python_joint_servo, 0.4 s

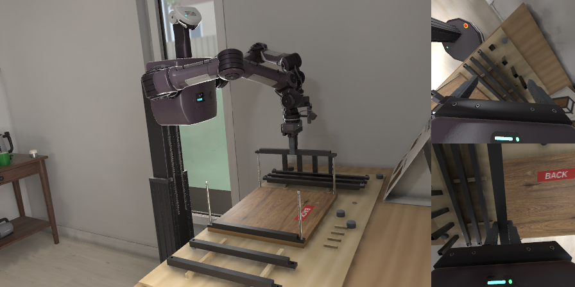R joints 101 -9 -114 69 -69 19 -10, 490 90 197, 0 0 -100, 0 -100 0, 20. L joints 136 64 -139 114 -77 14 88, 426 341 269, 0 0 -100, 71 70 0, 110. Torso joints 858. Base. Camera 986 -1300 564, -52 83 -21, 85 51 -9
right.servo_j([1.764, -0.156, -1.992, 1.206, -1.208, 0.335, -0.183])
right.gripper.move(0.020)
left.servo_j([2.374, 1.116, -2.431, 1.982, -1.336, 0.251, 1.530])
left.gripper.move(0.110)
torso.move(0.858)
base.move(0.000, 0.000, 0.000)

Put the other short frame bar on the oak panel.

right.servo_j([1.751, -0.157, -1.999, 1.203, -1.200, 0.325, -0.183])
right.gripper.move(0.000)
